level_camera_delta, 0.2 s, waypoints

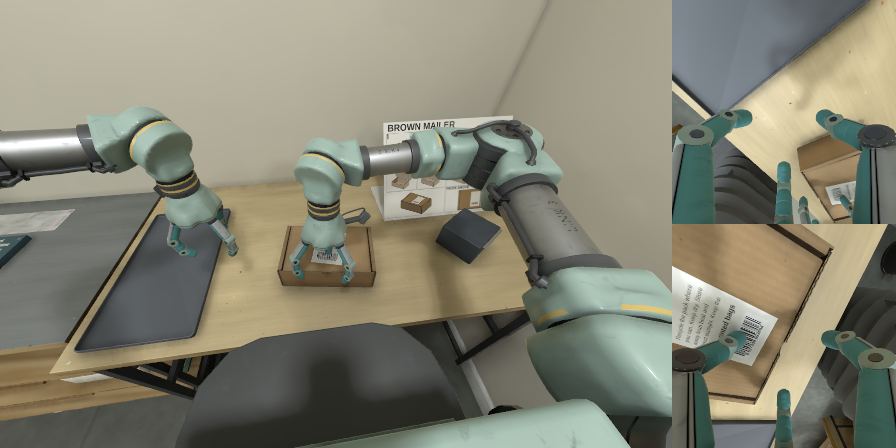R -25 434 287, -2 99 -14, -12 -15 -98, 95, tips 0 -56 147, 48 27 147, -48 28 147. L -271 391 322, 0 100 0, -3 0 100, 81, tips 0 49 147, 42 -24 147, -42 -24 146. Base. Camera 531, 0 72 70, 100 0 0

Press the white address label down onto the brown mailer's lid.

R499502491500500500501t500500500i500500500m500500500 L500500500500500500501t500500500i500500500m500500500 B500500500
